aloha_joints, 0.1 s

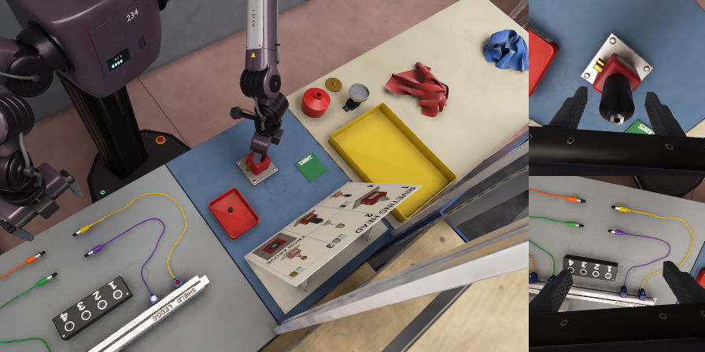R joints 17 137 -5 124 -73 46 122, 328 -394 300, 0 0 -100, 0 100 0, 110. L joints 129 10 -143 97 -41 32 -169, 512 102 119, 0 0 -100, -31 95 0, 70. Torso joints 748. Base. Camera 745 -398 1061, -16 41 -90, 79 60 13
[2.245, 0.180, -2.504, 1.694, -0.723, 0.567, -2.956, 0.63, 0.296, 2.400, -0.082, 2.166, -1.279, 0.800, 2.125, 1.00, 0.748, 0.000, 0.000, 0.000]

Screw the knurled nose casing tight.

[2.333, 0.206, -2.462, 1.701, -0.796, 0.651, -2.865, 0.63, 0.298, 2.399, -0.083, 2.168, -1.279, 0.800, 2.125, 1.00, 0.748, 0.000, 0.000, 0.000]
